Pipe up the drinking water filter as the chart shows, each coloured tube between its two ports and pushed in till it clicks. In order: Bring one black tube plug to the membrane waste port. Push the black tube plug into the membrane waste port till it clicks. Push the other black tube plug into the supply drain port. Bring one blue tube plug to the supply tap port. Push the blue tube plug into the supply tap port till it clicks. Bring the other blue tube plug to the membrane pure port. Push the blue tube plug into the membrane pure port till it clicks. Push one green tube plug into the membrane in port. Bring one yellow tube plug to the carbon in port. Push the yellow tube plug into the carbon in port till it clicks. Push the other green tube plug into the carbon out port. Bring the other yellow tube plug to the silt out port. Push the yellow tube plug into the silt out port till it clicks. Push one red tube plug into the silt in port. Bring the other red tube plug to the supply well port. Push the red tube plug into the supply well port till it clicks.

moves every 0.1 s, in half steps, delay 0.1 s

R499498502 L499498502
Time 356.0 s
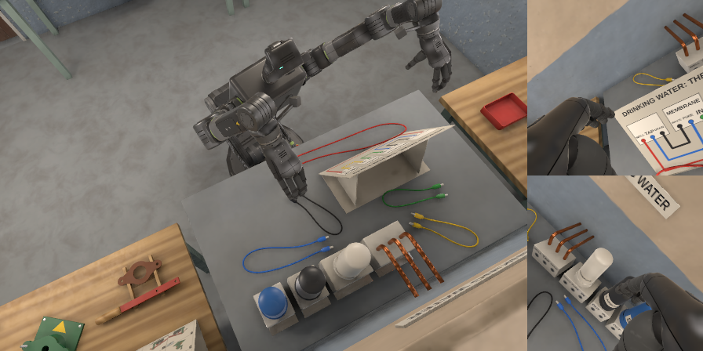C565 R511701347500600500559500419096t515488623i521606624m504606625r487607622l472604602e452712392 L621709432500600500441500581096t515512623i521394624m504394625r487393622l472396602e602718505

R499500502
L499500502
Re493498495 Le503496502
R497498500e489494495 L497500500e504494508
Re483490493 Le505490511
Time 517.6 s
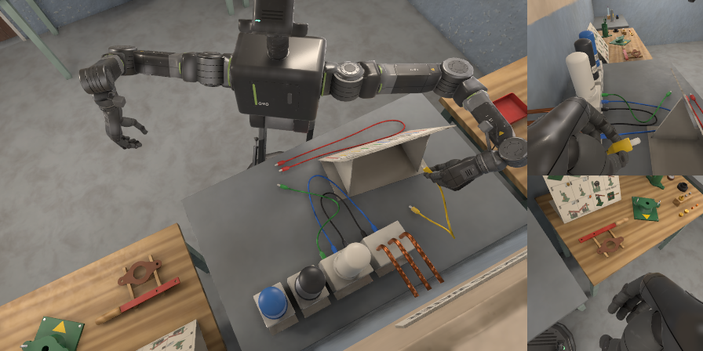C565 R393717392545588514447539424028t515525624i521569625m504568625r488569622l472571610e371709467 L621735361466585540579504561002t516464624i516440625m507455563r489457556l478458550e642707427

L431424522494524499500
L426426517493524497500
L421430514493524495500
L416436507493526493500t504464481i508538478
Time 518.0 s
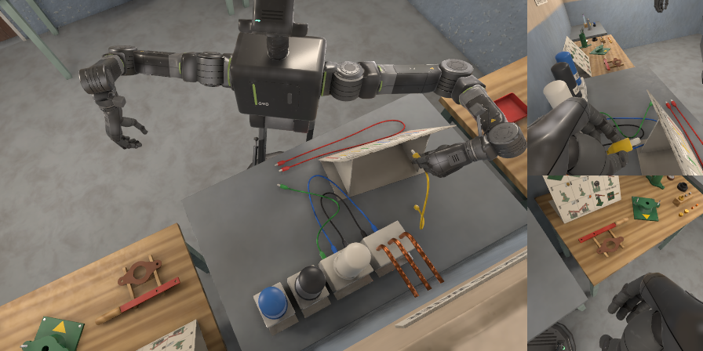C565 R393717392545588514447539424028t515525624i521569625m504568625r488569622l472571610e371709467 L608720366474588540588505547002t516464624i516440625m507455563r489457556l478458550e642707427

L411442502492526491500t503470486i507532484m500500499r500500499
L408446494492526487500t502476490i505526488
L407450490491526485500t501481493i504521492
L402456485491528483500
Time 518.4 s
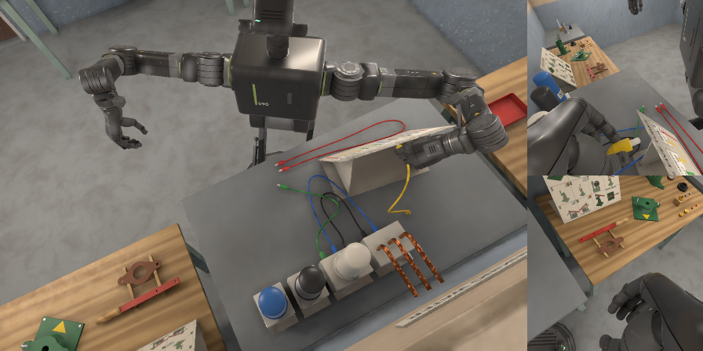C565 R393717392545588514447539424028t515525624i521569625m504568625r488569622l472571610e371709467 L592710366488592538595500531002t516465624i516440625m507455562r490457555l478458550e641705417

L401462481491528483500
L398470475491528481500e463462395
L397476472488530480500e452454393
L399484469488532478500e443450394
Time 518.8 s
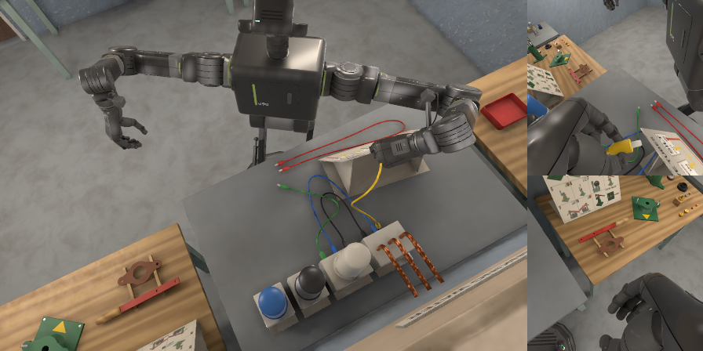C565 R393717391545588514447539424028t515525624i521569625m504568625r488569622l472571610e371709467 L573703363506594533599489513003t515465624i518440626m507455562r490457555l478458550e636699398

L401490469488532478500t504476490i502526488m500500501l500500501
L403494469486532480500t505472488i503529486e427450407
L405500466486532480500t505468485i504533483e424438424
L409504466484532480500t506464482i506536480e422428441
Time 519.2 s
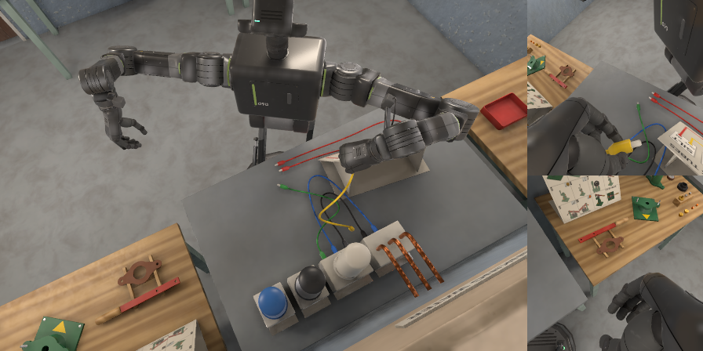C565 R393717391545588514447539424028t515525624i521569625m504568625r488569622l472571610e371709467 L555701356526594521596475492003t515465624i517440626m507455563r490457555l478458551e624690378

L413508467484532480500t507461478i508539476e418428450
L415512466485534482500t508459477i509540475e414444450
L417516466485534482500
L418522464483534483500i509541475
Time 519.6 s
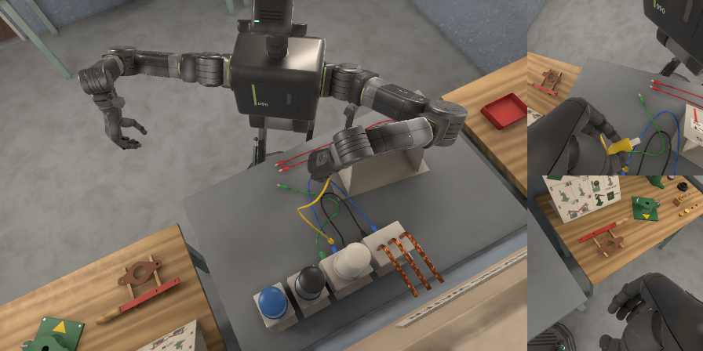C565 R392717391545588514447539424028t515525624i521569625m504568625r488569622l472571610e371709467 L538703349542591504588461475002t517464624i516440625m507455563r490457555l478458551e607676367

L423526465483536485500
L425528465483536487500t503461478
L425530467483536487500
L427534468484536489500
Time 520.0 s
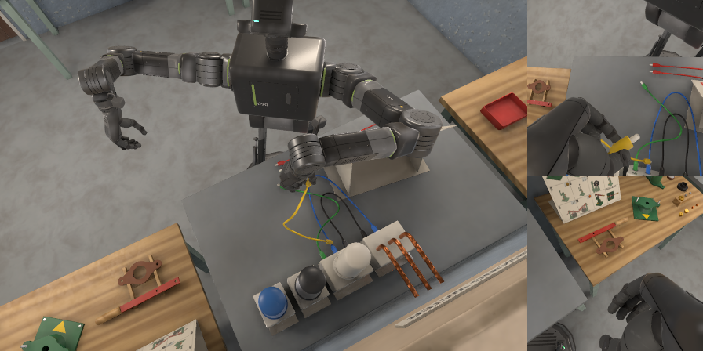C565 R392717391545588514447539424028t515525624i521569625m504568625r488569622l472571610e371709467 L522708342550585484576448460001t520464624i516440626m507455563r490457555l478458551e589672358

L430538470484538491500
L432542470486540492500
L434544469486540492500
L436546471486540492500
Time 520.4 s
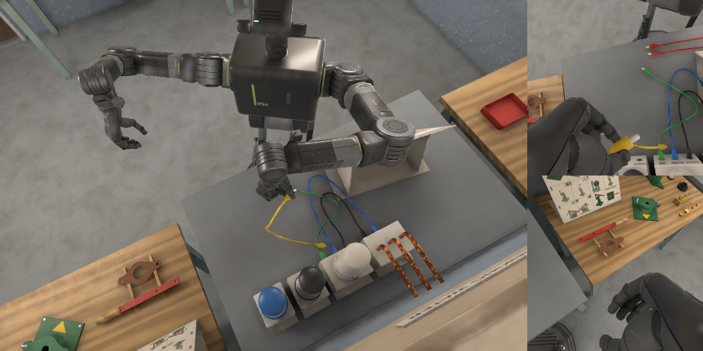C565 R392717391545588514447539424028t515525624i521569625m504568625r488569622l472571610e371709467 L508715335549579464560439448001t520464624i515440626m507455563r490457555l478458551e573673353

L438550472487540494500
L442552474489540496500
L444554473491542497500
L446556473492542499500t501461478i510542474
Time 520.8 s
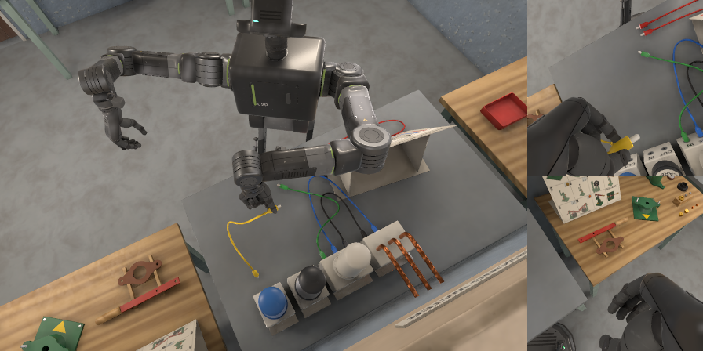C565 R392717391545588514447539424028t515525624i521569625m504568625r488569622l472571610e371709467 L495725329540574446542433439001t520464624i515440626m507455563r490457555l478458551e560677351

L449560475494542499500
L453562476496542499500
L459562477500542500500
L464564478502542500500
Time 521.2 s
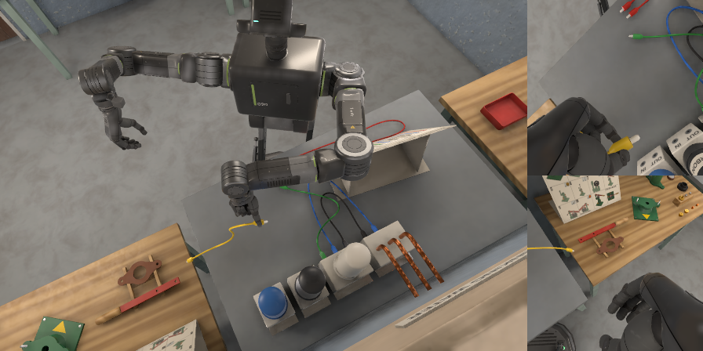C565 R392717391545588514447539424028t515525624i521569625m504568625r488569622l472571610e371709467 L484737323524571434523430432001t519464624i515440626m507455563r490457555l478458551e551683349

L468566479504542499500
L474568480506542499500t500468484i508537479m500500499l501500500
L480566481508540497500t498475489i506531485m500499498r500499499l500499499
L487566482511540494500t496483494i504523491
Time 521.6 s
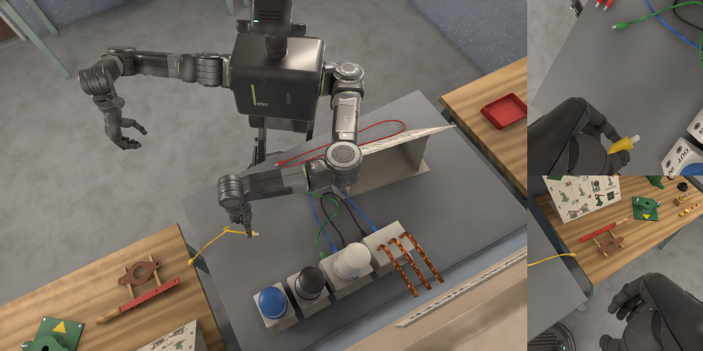C565 R392717391545588514447539424028t515525624i521569625m504568625r488569622l472571610e371709467 L477750319506574433502432426002t518464624i515440626m507455562r490457555l478458551e546691348

L491566483511540494500m499500500
L497564484515538491500t500481493i504522491l501501500
L505562485514538489500t504479492r500501501l501501501
L512558486516536487500
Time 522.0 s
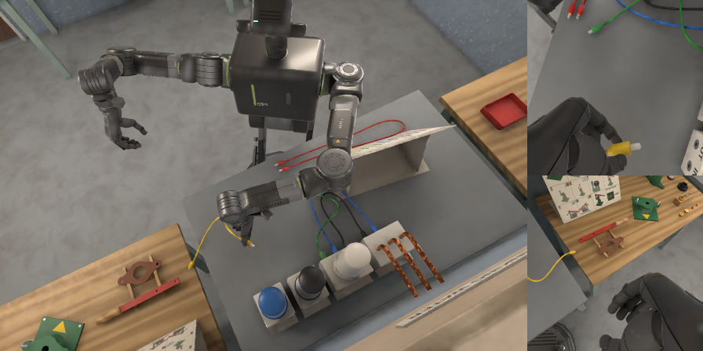C565 R392717391545588514447539424028t515525624i521569625m504568625r488569622l472571610e371709467 L475763316494579439479439423003t512466624i516441625m506455562r490456555l478458550e542700348

L518558485514536485500
L523554484513534481500e475552507
L530552485513534479500e477560508
L538552485514532477500e479556510
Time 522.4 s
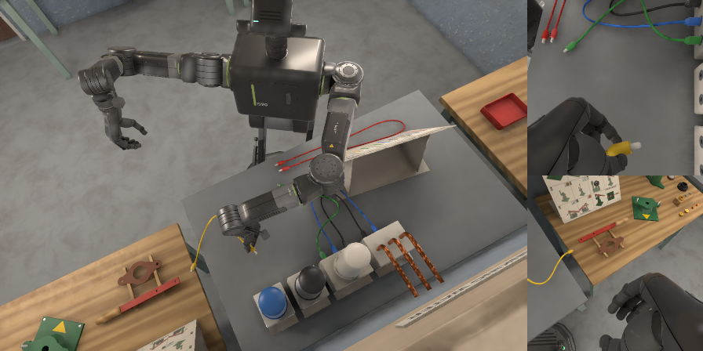C565 R392717391545588514447539424028t515525624i521569625m504568625r488569622l472571610e371709467 L478775313490585449455450426003t513467624i516441625m506455562r490457556l478458551e538707348

L544548484512532476500e479538510
L548546483510530474500t505479492i503520492m501500501e481532509
L550542483508530474500e485530509
L560540481505530473500e497536507
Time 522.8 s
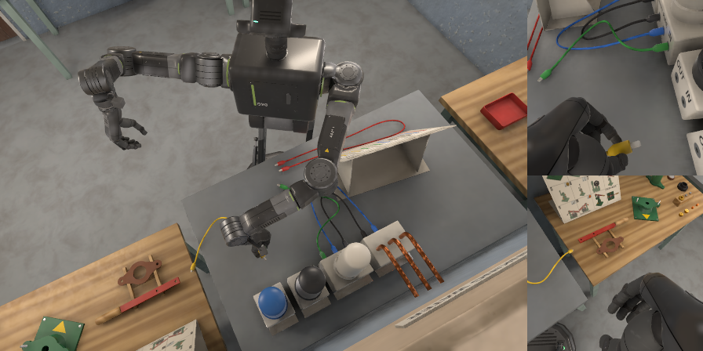C565 R392717391545588514447539424028t515525624i521569625m504568625r488569622l472571610e371709467 L486785310494591458433465434003t515466624i516441625m507455562r490457556l478458551e535716350

L566532480503528473500e507530503
L549520487502518479500
hold
hold
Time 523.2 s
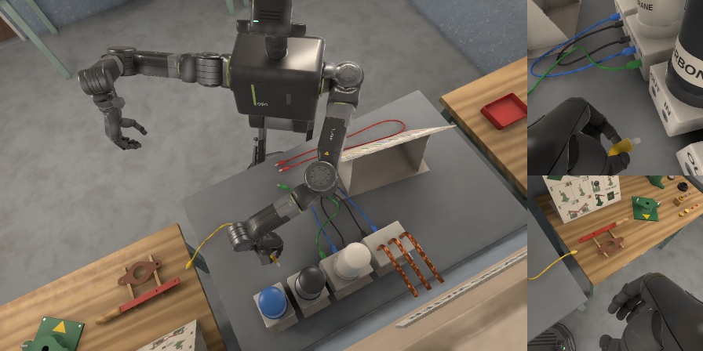C565 R393717391545588514447539424028t515525624i521569625m504568625r488569622l472571610e371709467 L496791307502592461419478445003t517466624i516441625m507455562r490457556l478458551e536722351

hold
hold
hold
L502496502
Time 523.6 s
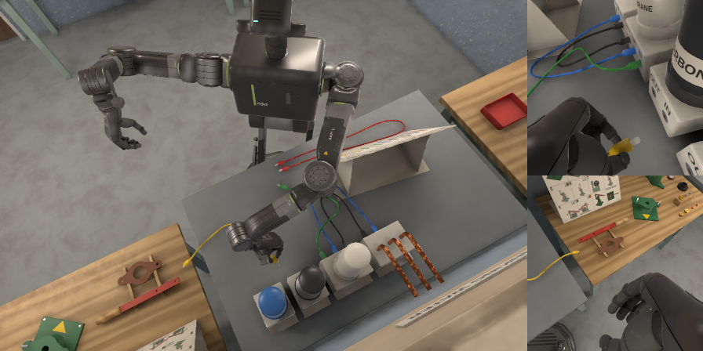C565 R392717391545588514447539424028t515525624i521569625m504568625r488569622l472571610e371709467 L496791307503592461419479445003t517466624i516441625m507455562r490457556l478458551e535722351

hold
hold
hold
hold
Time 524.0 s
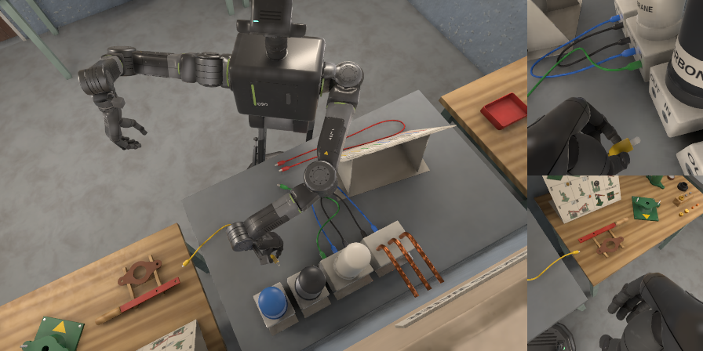C565 R392717391545588514447539424028t515525624i521569625m504568625r488569622l472571610e371709467 L496790307503592461419479445003t517466624i516441625m507455562r490457556l478458551e536722351

L529510493500512490500
L554522486500522480500
L562526483500522478500e520520498
L545520488499516484500
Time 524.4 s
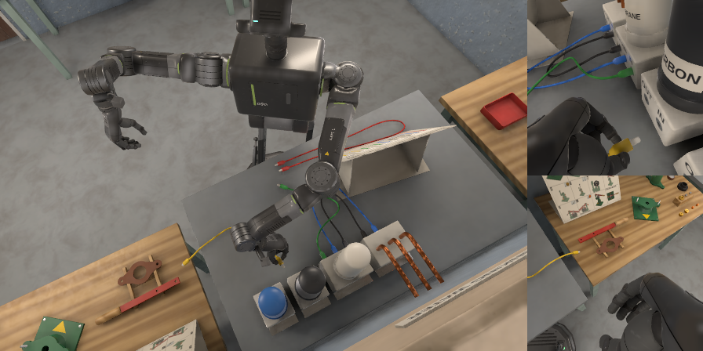C565 R392717391545588514447539424028t515525624i521569625m504568625r488569622l472571610e371709467 L502793305507592460413486453003t517466624i516441625m507455562r490457556l478458551e537722351

L524510496500508490500t500479493
L510502500499504496500
hold
hold
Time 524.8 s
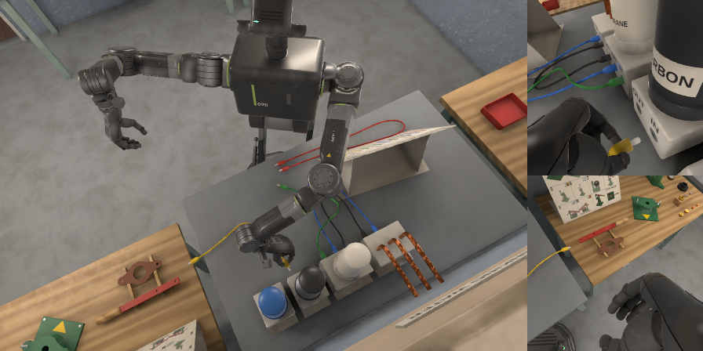C565 R392717391545588514447539424028t515525624i521569625m504568625r488569622l472571610e371709467 L506795304510591460410491457003t517466625i516441625m507455562r490457556l478458551e539725351

L502498502500500500500
hold
hold
hold
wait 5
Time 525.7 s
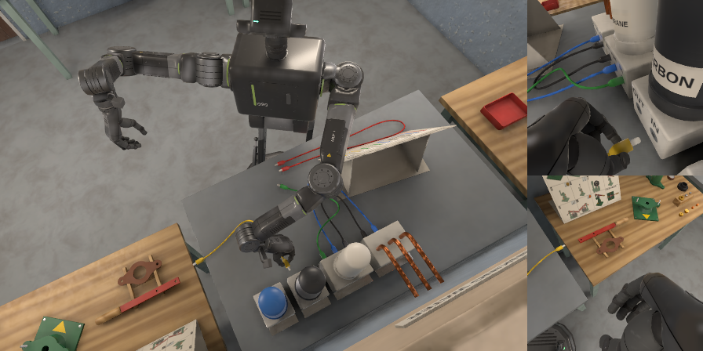C565 R392717391545588514447539424028t515525624i521569625m504568625r488569622l472571610e371709467 L506795304510591460410491457004t517466625i516441625m507455562r490457556l478458551e539725351

L510500490507506503500
L517502479514510508500
L518500476511510506500
L513500483
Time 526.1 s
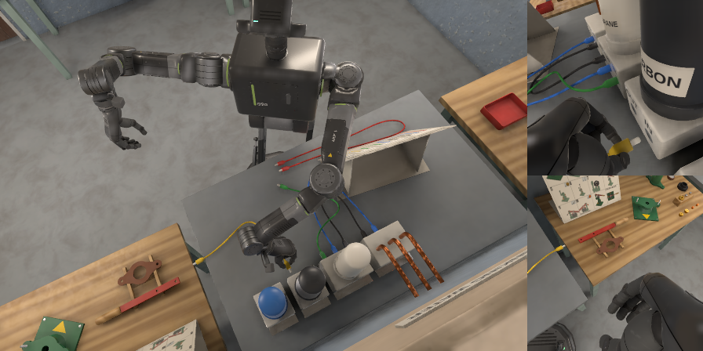C565 R392717391545588514447539424028t515525624i521569625m504568625r488569622l472571610e371709467 L508796301506593464409491460004t517467625i516441625m507455562r490457556l478458551e541724350

L508498488
L506498489500500500500
L506498489
L506498491t500478492
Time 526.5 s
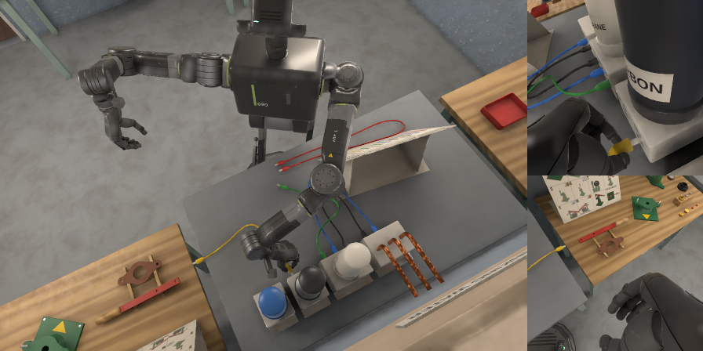C565 R392717391545588514447539424028t515525624i521569625m504568625r488569622l472571610e371709467 L509796299505594465408491462003t517466625i516441625m507455562r490457556l478458551e541724350

L509498492t500476491i504522491
Lt502473488i505527488
Lt503469486i506530485
Lt505465483i507534482
